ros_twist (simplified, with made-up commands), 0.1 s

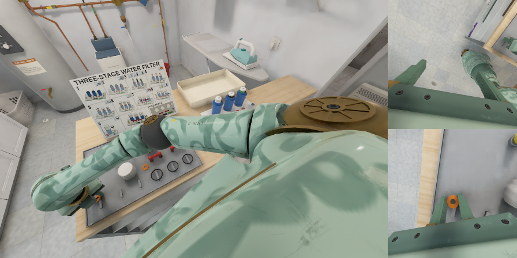R 425 158 24, 18 6 -98, 18 -98 -3, 25. L 318 466 334, 0 0 -100, 0 -100 0, 110. Base. Head -43 52. Camera 98 -51 576, 44 -42 -79, -69 -73 0

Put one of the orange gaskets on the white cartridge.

right_twist: {linear: {x: 0.009, y: -0.061, z: 0.139}, angular: {x: -0.07, y: -0.05, z: -0.09}}
right_gripper: {position: 0.024}
left_twist: {linear: {x: 0.000, y: 0.000, z: 0.000}, angular: {x: 0.00, y: 0.00, z: 0.00}}
left_gripper: {position: 0.110}
cmd_vel: {linear: {x: 0.000, y: 0.000}, angular: {z: 0.00}}
head: {pan: 0.00, tilt: 0.00}
